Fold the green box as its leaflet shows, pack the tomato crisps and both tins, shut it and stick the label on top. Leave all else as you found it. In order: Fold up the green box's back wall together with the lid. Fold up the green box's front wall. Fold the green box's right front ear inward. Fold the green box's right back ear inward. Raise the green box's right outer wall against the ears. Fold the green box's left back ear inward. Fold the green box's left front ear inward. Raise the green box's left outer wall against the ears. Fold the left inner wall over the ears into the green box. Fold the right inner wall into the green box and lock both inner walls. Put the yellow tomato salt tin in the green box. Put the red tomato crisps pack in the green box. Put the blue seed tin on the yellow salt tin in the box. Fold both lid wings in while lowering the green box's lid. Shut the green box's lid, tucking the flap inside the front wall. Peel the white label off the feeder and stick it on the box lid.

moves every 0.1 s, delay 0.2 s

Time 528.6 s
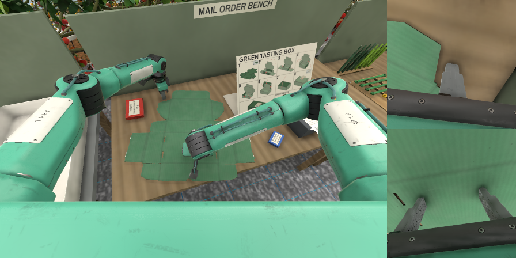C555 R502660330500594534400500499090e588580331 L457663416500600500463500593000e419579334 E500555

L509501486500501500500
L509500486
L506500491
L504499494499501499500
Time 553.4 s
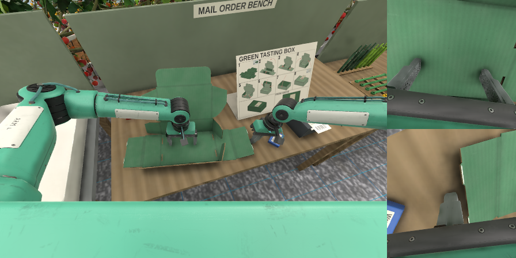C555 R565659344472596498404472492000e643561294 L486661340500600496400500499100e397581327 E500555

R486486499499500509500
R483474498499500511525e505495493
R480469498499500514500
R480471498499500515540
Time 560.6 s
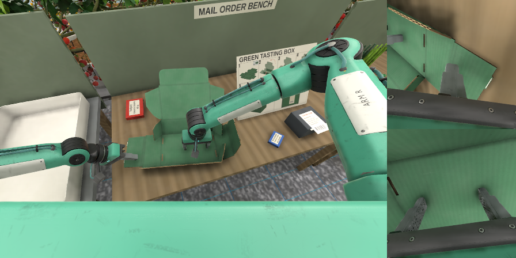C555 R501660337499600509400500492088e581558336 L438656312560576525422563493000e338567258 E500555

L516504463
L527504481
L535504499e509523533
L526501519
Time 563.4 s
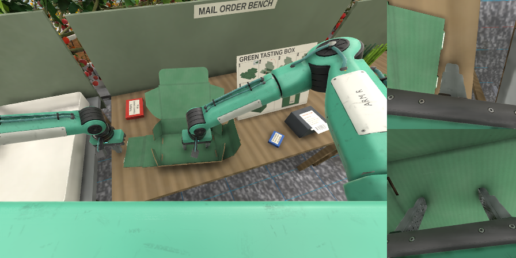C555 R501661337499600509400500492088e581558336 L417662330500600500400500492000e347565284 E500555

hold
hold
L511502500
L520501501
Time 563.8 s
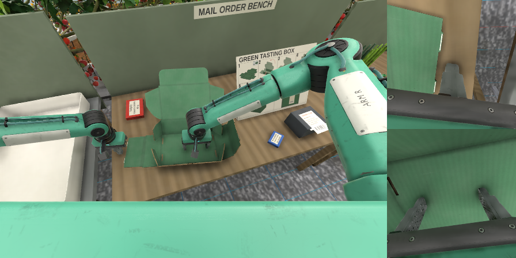C555 R501661337499600509400500492088e581558336 L417663330500600500400500492000e347565285 E500555

L519501501
L511499500
L507493500500500499500
L509484500
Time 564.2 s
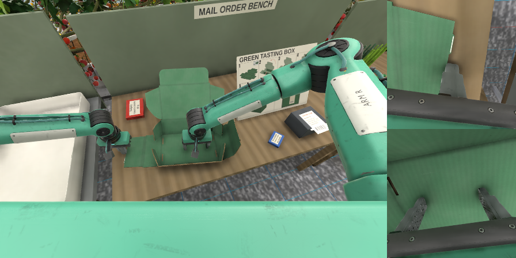C555 R502661337499600509400500492088e582558336 L421662330499600500400499492000e350566288 E500555

L513476500
R501508499 L517472500e501489504
L520472501
L524474502
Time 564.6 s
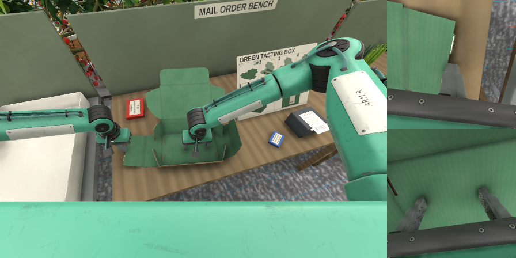C555 R502660337499600509400500492089e582558336 L425652331499600500400499492000e350563289 E500555

L526480502
L521487501
L497498499501500497500
L473510497501500495500
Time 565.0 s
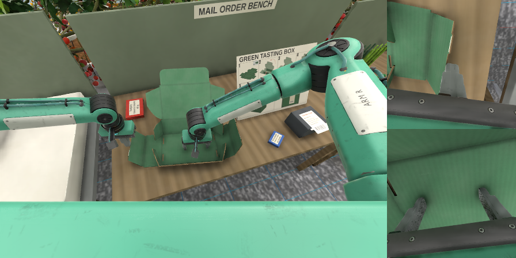C555 R501660337499600509400500492089e581558336 L432645331499600500400499492000e353560294 E500555

L466521496501500492500
L474528498501500489500
L487532500501500487500e489507477
L497529500502500486500e495508486
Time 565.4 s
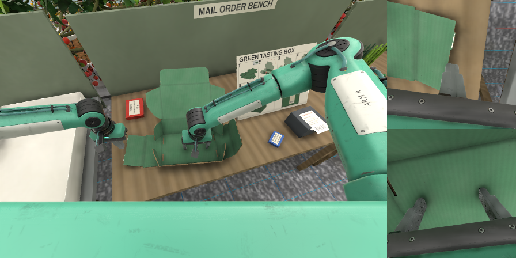C555 R502660337499600509400500492089e581558336 L420655330513599501401513492000e345563280 E500555

L501517500502500491500e498506493
Le499503497
hold
L501499500500500500500
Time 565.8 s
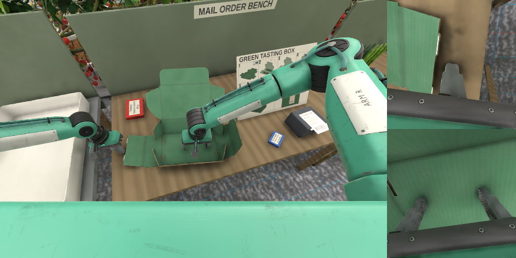C555 R501660337499600509400500492089e581558336 L420661330524597503403524492000e343565276 E500555

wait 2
L505499500500500497500
L509499500500500494500
L510499500501500493500
L511497499501500493500
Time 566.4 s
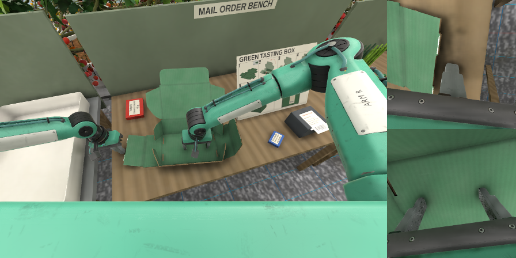C555 R501660337499600509400500492089e581558336 L422661330528596503404528492000e343566275 E500555

L514486499501500491500
L517474500501500489525
L519468501501500486500
L520471501501501485540
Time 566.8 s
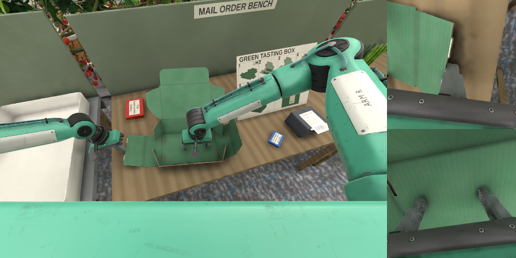C555 R502660337499600509400500492089e581558336 L427655330541591504409541492000e342565272 E500555

L519479501501501484524
L520487501501500483522
L522494502502500482500e501506501
L525498502502500482508e503509506
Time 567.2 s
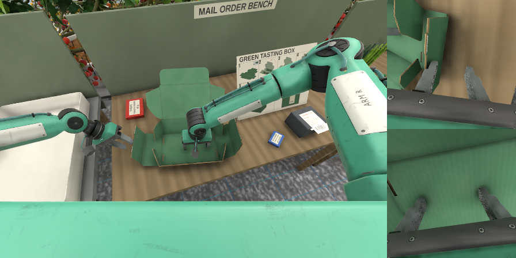C555 R502660337499600509400500492089e581558336 L435646331561579505421561493062e341565268 E500555

L526502502501500483500e504514508
L528504502501500484500e506519510
L533503503502500485500e508521514
L537500503502500488490
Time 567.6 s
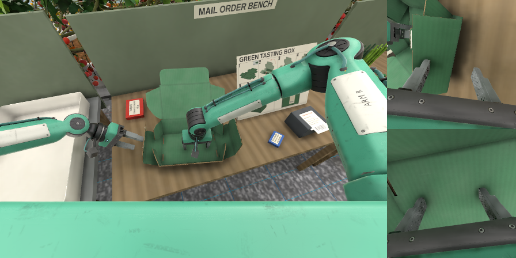C555 R502660337499600509400500492089e581558336 L444646332578563506437578495070e342571271 E500555

L537496503501500493500
L535492502500500498486
L532493502499500503500
L528491502499500506500e513486531
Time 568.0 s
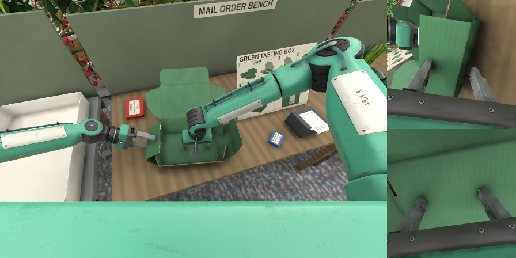C555 R502660337499600509400500492089e581558336 L459645333586550508450587496057e346577279 E500555

L517493501e509486522
L503497499
L480501497500500502500
L460503496500500504505
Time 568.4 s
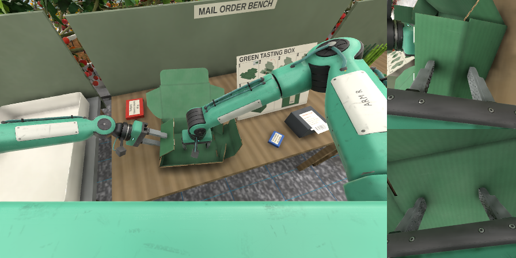C555 R501660337499600508400500492089e581558336 L468642334584554507446584495057e349572286 E500555

L450503495500500506500
L448503495499500506506
L449503496499501506500e487487469
R502504499500498500500 L453503496499500506500e491487475
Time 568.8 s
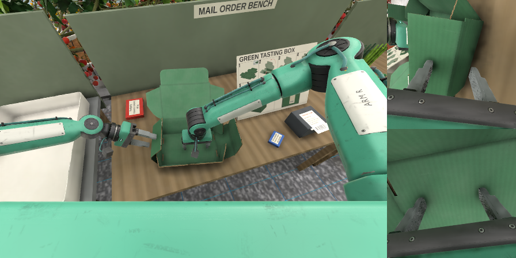C555 R501660337499600509400500492089e581558336 L448643332580560507440580495066e342569272 E500555

R503484499499488499500 L471501497500500504500
R505462499499477498500
R507449499498472498500e512460495 L501499499
R511452499498470498505
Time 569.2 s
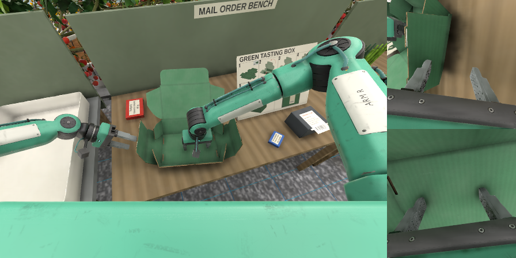C555 R502656337499600507402501480090e584552335 L435644331577564507436577495066e340566263 E500555

R515464503497467499500
R520477506497466499505
R525487508497464499500
R528491510496462500505e525497490
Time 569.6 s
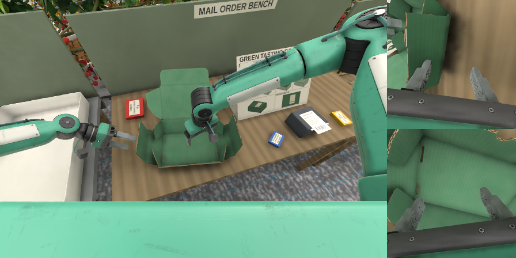C555 R507638338498600504422501438100e592540331 L435644331577564507436577495066e340566264 E500555

R529493511496462500500e524499490
R529493510496462500505e523500490
R529494509496462500500e522502490
R527494509497465500500e518502491
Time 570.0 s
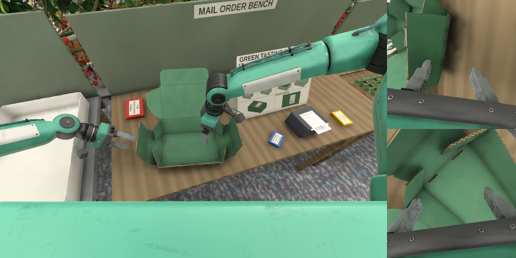C555 R519634342498600497467497406110e603540326 L435644331576564506436577495066e340566264 E500555

R517497505498478500500
R506499502 L500499499
hold
R500499499
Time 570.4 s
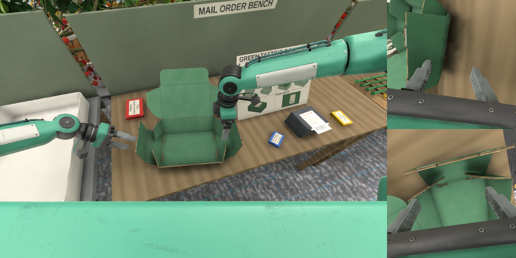C555 R527632345500600493507493400110e608540324 L435644331576564506436577495066e339566264 E500555

hold
hold
R502500498 L502499498
R503500498
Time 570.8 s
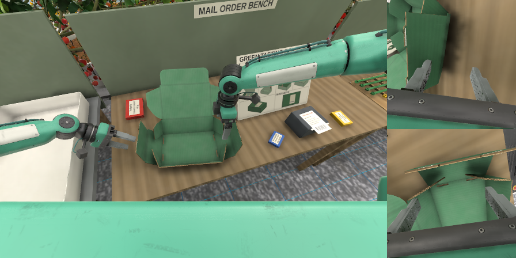C555 R527632345500600493506493400110e608540324 L435644331576564507436577495066e339566263 E500555

R503500499500499500500
L501499499
hold
hold
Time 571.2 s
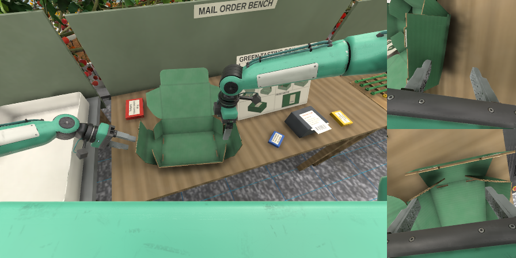C555 R528632345501600493507493401110e609540324 L435644330576564506436577495066e339566263 E500555

R501509502499501500500 L494498498505494503511
R501517504497501500500 L488497497509489506500
R501518503496501500500 L491497497507492504500
R500513500496499500500
R498508490497495500500
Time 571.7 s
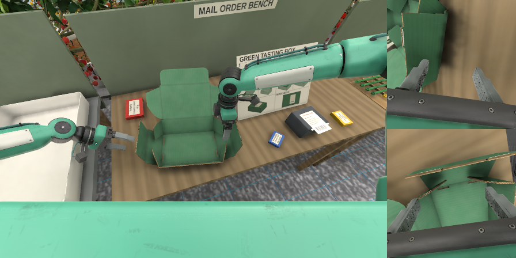C555 R528637347501599490506490401110e608544325 L432643330572567519433574494077e338563256 E500555

R496508477498490500500e495502503
R495511472497486500500e493502504
R496513475496486499494e492507505 L503500500
R499514485499491500500e496509503 L517500501501499499500
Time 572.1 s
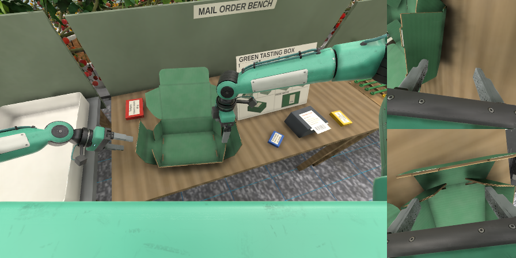C555 R526639341502599489518489402109e606544327 L432644330572567520433574495077e338564257 E500555

R500512493502497501477e500506501 L532499503502498498503
R499511500501503501500e498507502 L540498503502498497500
R495510501499508501479e494508504 L540498502502497497500
R494512502499512501500 L538499502502497498500
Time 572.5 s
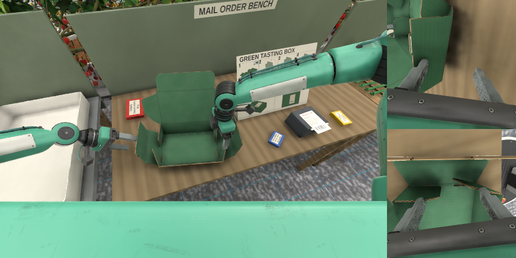C555 R526641337503600492525491404079e605545327 L441644331573565522435575495080e340565264 E500555

R495512501501513501489 L536499502502498498500
R497513503506509501500 L524499501502499498500
R500511503509504501500
R501511502507501501500
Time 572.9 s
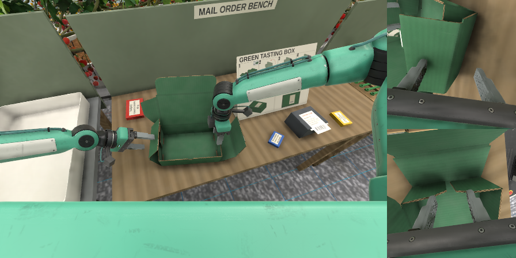C555 R523643339501600492510492401046e604546328 L456644332575561527438578495080e344567276 E500555

R502511500503501501500
hold
hold
L510499501500500503500
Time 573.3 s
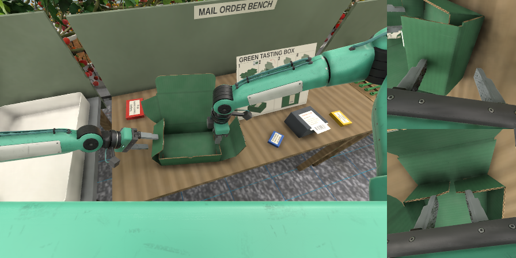C555 R523644341500600501508501400046e604546328 L457643332575560527438579495080e344567277 E500555

L520497502500499506500e507512514
L524496503501498508503
L523498503502497511500
L522498502502497514495
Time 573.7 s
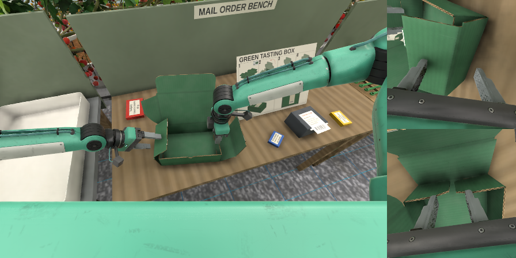C555 R523643341500600501508501400045e604545328 L462643333571564528434575495080e346571281 E500555

L517501502502497517500
L510504501502498518494
L505506501502498518500
L503507500501498518494
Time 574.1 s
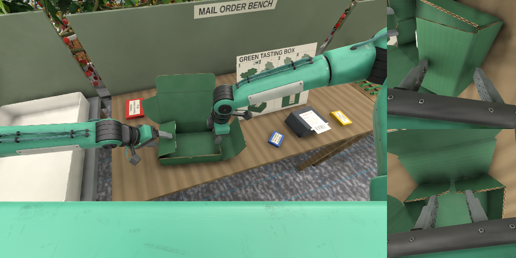C555 R523643341500600501508501400046e604545328 L469643334555577533420559494072e354577293 E500555

L502507500502498519500e525501532
L502508500503498519494e527501532
L500510501504498518500e528504528
L500511501505498517488e528508525
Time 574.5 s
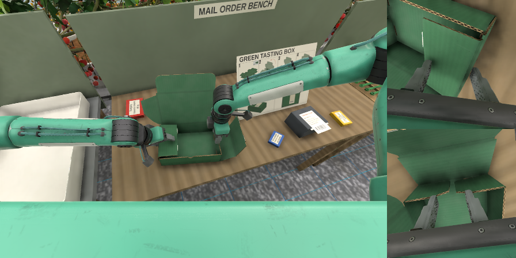C555 R523643341500600501508501400046e604545328 L470645334531588537407535493062e364578305 E500555

L498515503506498517500e527509523
R502511499 L499519504507499515490e527511520
L497522505507500512500
L498526505507500508491
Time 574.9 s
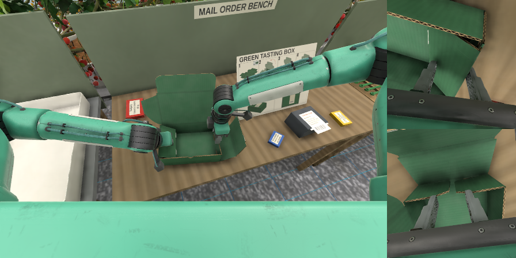C555 R523643341500600501508501400046e604546328 L468650335505589546401510492043e376581315 E500555

L497519503504500505500
L497509500501500501485
L495504500
L494502500500501500490
